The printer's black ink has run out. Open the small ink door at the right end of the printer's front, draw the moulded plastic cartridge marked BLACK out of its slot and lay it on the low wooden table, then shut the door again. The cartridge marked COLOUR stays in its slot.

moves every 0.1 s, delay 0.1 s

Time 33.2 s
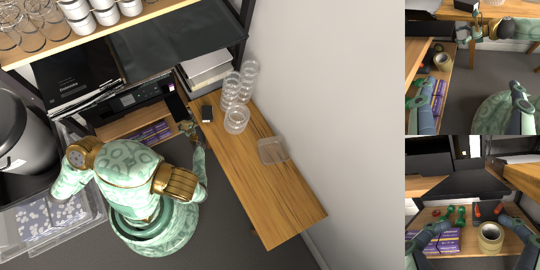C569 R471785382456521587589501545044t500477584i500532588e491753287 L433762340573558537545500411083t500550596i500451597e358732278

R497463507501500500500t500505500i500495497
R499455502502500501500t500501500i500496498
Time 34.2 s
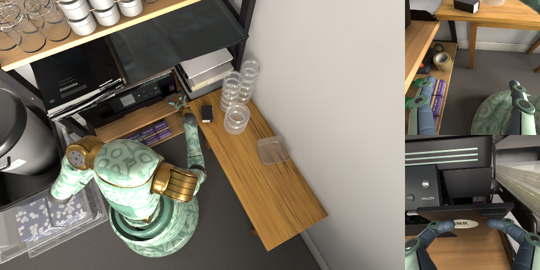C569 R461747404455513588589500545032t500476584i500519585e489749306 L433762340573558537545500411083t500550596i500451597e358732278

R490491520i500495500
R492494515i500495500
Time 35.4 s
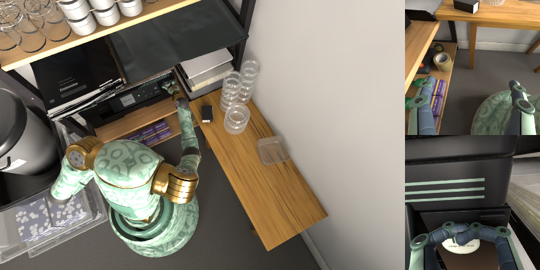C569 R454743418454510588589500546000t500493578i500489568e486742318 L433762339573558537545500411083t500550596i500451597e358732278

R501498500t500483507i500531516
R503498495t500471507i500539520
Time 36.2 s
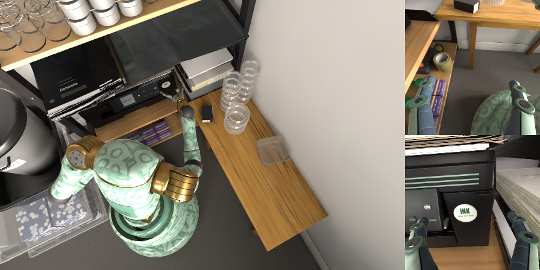C569 R465740398456525586589500545083t500448595i500549597e489750302 L433762339573558537545500411083t500550596i500451597e358732278

R514492472492500496500
R509495482495500497500
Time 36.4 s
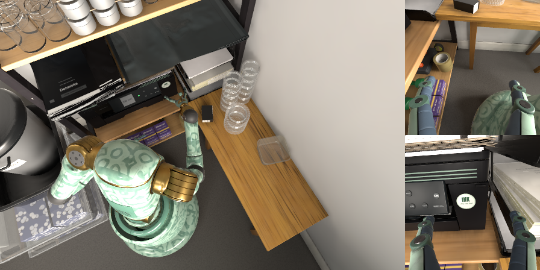C569 R467738392457531585589500545083t500449596i500550597e491751298 L433762339573558537545500411083t500550596i500451597e358732278

R505497491
hold
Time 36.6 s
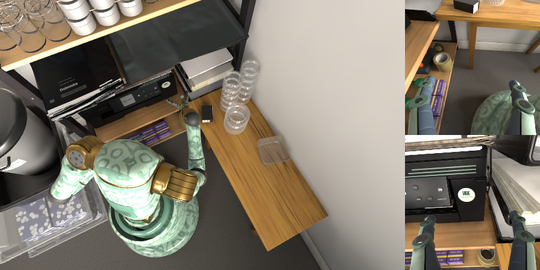C569 R469738389458534584589500545083t500450596i500549597e492751297 L433762340573558537545500411083t500550596i500451597e358732278

R500499499
hold
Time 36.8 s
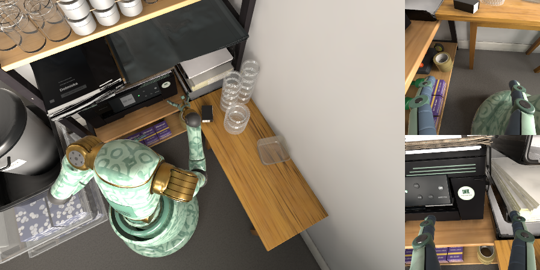C569 R469737389458534584589500545083t500450597i500549597e492751297 L433762340573558537545500411083t500550596i500451597e358732278

hold
hold
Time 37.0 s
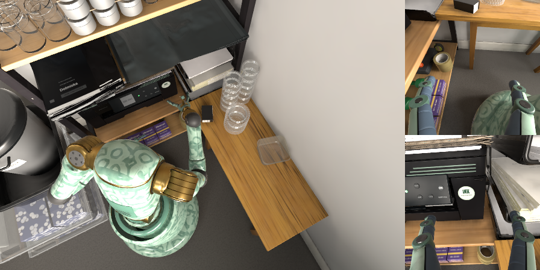C569 R469737389457534584589500545083t500450597i500549597e492751297 L433762340573558537545500411083t500550596i500451597e358732278

hold
hold
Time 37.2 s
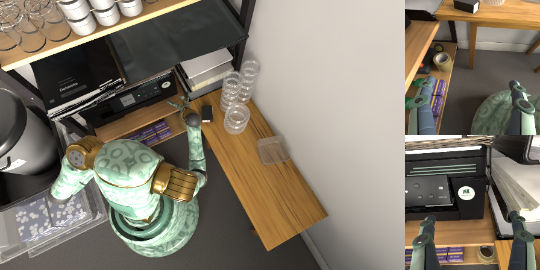C569 R469737389457534584589500545083t500450597i500549597e492751297 L433762340573558537545500411083t500550596i500451597e358732278

hold
hold
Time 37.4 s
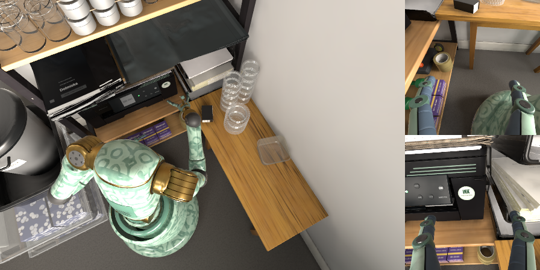C569 R469737389457534584589500545083t500450597i500549597e492751297 L433762340573558537545500411083t500550596i500451597e358732278

done
